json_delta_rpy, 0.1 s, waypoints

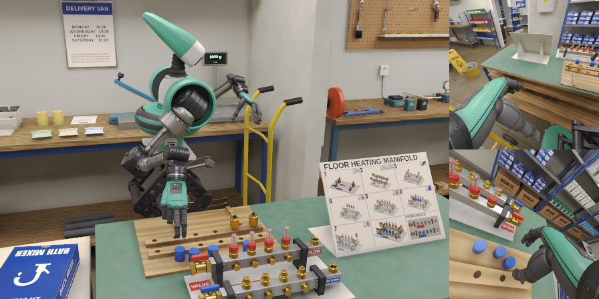R -100 -630 121, 0 -1 -100, -25 -97 1, 61, tips 15 9 125, 24 84 126, 7 85 126, -10 40 66, -22 39 60. L 335 22 263, -39 -38 -84, -66 75 -3, 96, tips 15 12 123, 21 -106 124, 4 -106 125, -13 -107 122, -28 -104 102. Base. Camera -313 -1709 724, 29 90 -31, 95 -30 1

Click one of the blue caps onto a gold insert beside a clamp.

{"right": {"position": {"x": -2.8, "y": 6.3, "z": -19.0}, "rotation": {"roll": 0.2, "pitch": 0.3, "yaw": 0.4}, "thumb": {"thumb_x": 0.1, "thumb_y": 0.7, "thumb_z": 0.0}, "index": {"index_x": 0.0, "index_y": 0.1, "index_z": 0.0}, "middle": {"middle_x": 0.0, "middle_y": 0.1, "middle_z": 0.0}, "ring": {"ring_x": -0.1, "ring_y": 0.1, "ring_z": -0.8}, "little": {"little_x": -0.3, "little_y": 1.1, "little_z": -1.3}}, "left": {"position": {"x": 1.3, "y": -0.6, "z": 0.5}}, "base": {"forward": 0.1, "left": 0.0, "turn_left": 0.0}}
